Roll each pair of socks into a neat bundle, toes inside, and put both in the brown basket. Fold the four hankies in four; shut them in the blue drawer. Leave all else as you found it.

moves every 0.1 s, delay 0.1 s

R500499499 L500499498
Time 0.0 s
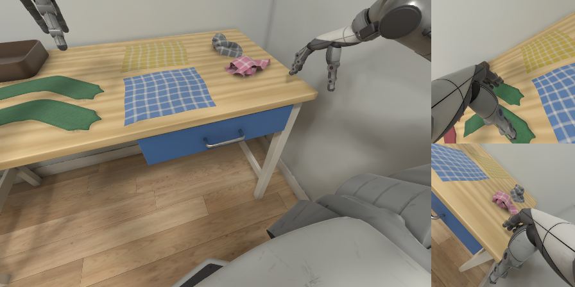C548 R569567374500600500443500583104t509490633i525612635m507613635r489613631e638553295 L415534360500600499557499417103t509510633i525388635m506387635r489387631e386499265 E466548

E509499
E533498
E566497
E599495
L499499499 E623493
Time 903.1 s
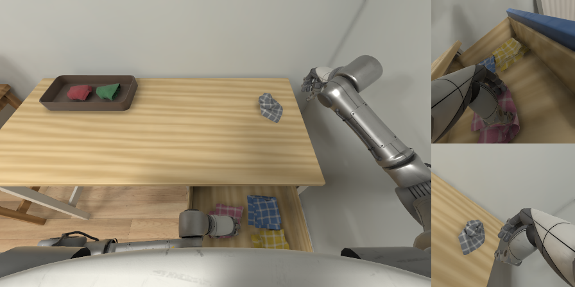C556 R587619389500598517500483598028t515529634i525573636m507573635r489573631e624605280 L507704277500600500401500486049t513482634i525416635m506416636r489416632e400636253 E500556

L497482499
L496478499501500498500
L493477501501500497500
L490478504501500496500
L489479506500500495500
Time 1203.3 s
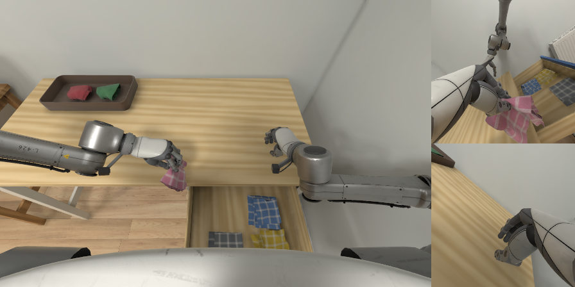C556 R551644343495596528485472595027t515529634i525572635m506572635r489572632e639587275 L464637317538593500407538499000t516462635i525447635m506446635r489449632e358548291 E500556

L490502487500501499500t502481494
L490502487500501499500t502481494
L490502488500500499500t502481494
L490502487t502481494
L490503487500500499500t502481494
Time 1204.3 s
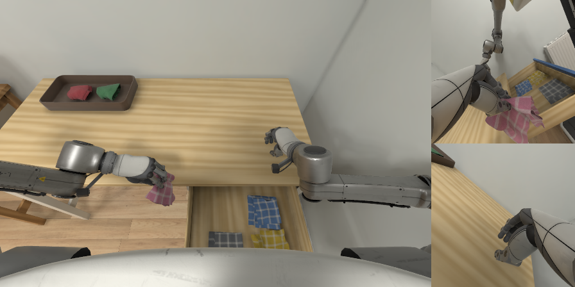C556 R551644343495596528485472595027t515529634i525572635m506572635r489572632e639587275 L453642305540592500408540499000t516462635i525447635m506446636r489449632e352549279 E500556

L492511492500500501500t502481494
L493511492t502481494
L494512493500500501500t502481494
L494513493t502481494
L495513494500500501500t502481494
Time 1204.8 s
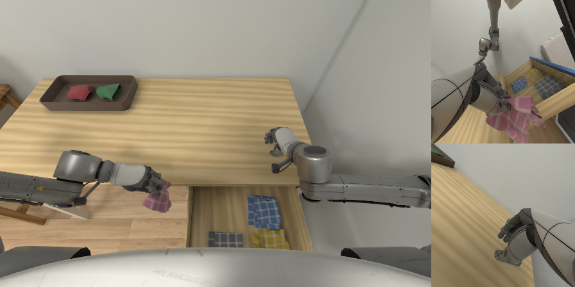C556 R551644343496596528485472595027t515529634i525572635m506572635r489572632e639587275 L449649301539592500408539499000t516462635i525447635m506446636r489449632e351552276 E500556

L496513495t502481494
L497514495500500501500t502481494
L498515496t502481494
L500515497500500502500t502481494
L500514498t502481494
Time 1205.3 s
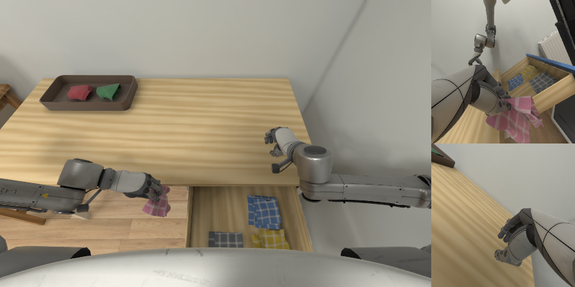C556 R551644344496596528485472595027t515529634i525572635m506572635r489572632e639587275 L447657299537593500407537499000t516462635i525447635m506446636r489449632e351558276 E500556

L501515498500500502500t502481494
L501515498500500503500t502481494
L501515498501500503500t502481494
L501514498501500502500t502481494
L501514498500500502500t502481494
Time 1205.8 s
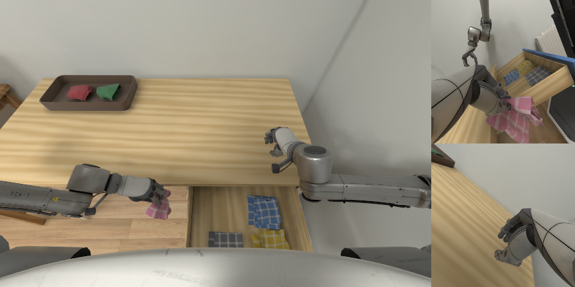C556 R551644343496596528485472595027t515529634i525572635m506572635r489572632e639587275 L447665299533594500406533500000t516462635i525447635m506446636r489449632e353564277 E500556

L501515499500500503500t502481494
L502515499500500503500t502481494
L503514499500500503500t502481494
L506513499500500504500t502481494
L509512499501500504500t502481494
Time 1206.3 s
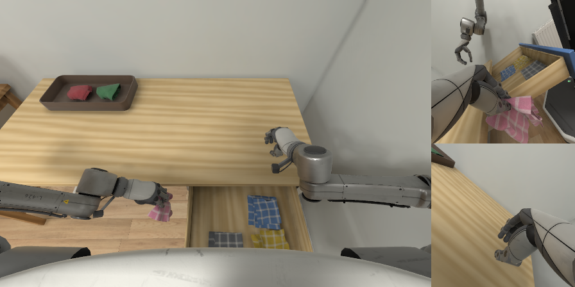C556 R551644343496596528485472595027t515529634i525572635m506572635r489572632e639587275 L449674299528596499404528499000t516462635i525447635m506446636r489449632e355570279 E500556

L511510499501500504500t502481494
L513508499500500504500t502481494
L515507499500500503500t502481494
L515506499500500503500t502481494
L515505499500500504500t502481494
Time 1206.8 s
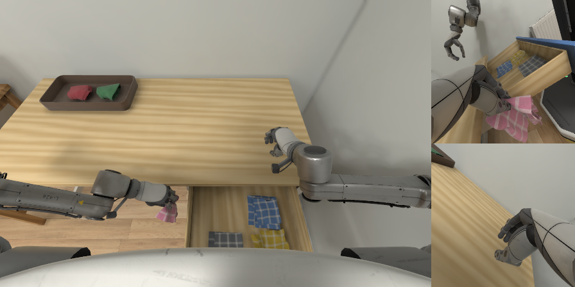C556 R551644343496596528485472595027t515529634i525572635m506572635r489572632e639587275 L455679298521598499402521500000t516462635i525447635m506446636r489449632e359578282 E500556

L515503499501499504500t502481494
L516502499501499504500t502481494
L516502499500500504500t502481494
L516501499500500503500t502481494
L517501500500500503500t502481493
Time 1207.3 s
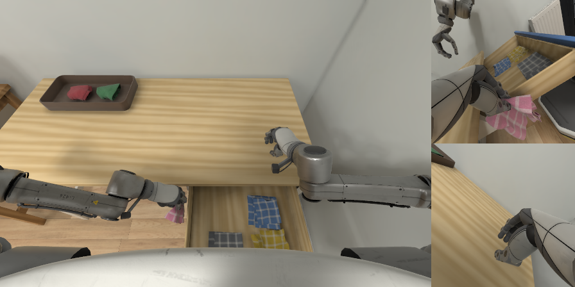C556 R551644343496596528485472595027t515529634i525572635m506572635r489572632e639587275 L464681299514599500401514499000t516462635i525447635m506446636r489449632e363584286 E500556

L517501499500500504500t502481493e511511509
L516501499500500504500t502481494e511512507
L516501499501500503500t502481494e511511508
L516501499501500503500t502481494e513510510
L516502499500500504500t502481494e514510511
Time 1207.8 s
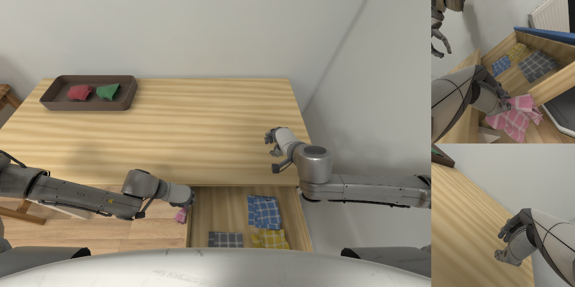C556 R551644343496596528485472595027t515529634i525572635m506572635r489572632e639587275 L472682299507600500400507499000t516462635i525448635m506446635r489449632e369590290 E500556

L516502499500500504500t502481494
L516503499500500503500t502481494
L516504499500500503500t502481494
L515505499500500504500t502481494
L513505499500500504500t502481494
